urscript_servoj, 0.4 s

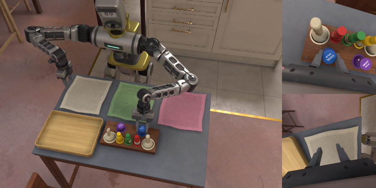R joints 108 62 -95 129 -77 93 -29, 331 -219 116, 0 0 -100, -99 -11 0, 46. L joints 59 61 -54 113 62 -89 51, 480 297 58, 38 4 -93, 12 -99 0, 39. Torso joints 306. Base. Camera 1197 575 1300, -59 -23 -77, -32 95 -3
servoj([1.8819, 1.0848, -1.6635, 2.2538, -1.3438, 1.6188, -0.5140]) # right
rq_move(149) # right
servoj([1.0284, 1.0689, -0.9344, 1.9688, 1.0877, -1.5592, 0.8825]) # left
rq_move(164) # left
set_torso([0.306])
set_base([0.000, 0.000, 0.0000])

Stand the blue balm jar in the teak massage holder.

servoj([1.0083, 1.0698, -0.9419, 1.9686, 1.0701, -1.5381, 0.8860]) # left
rq_move(171) # left
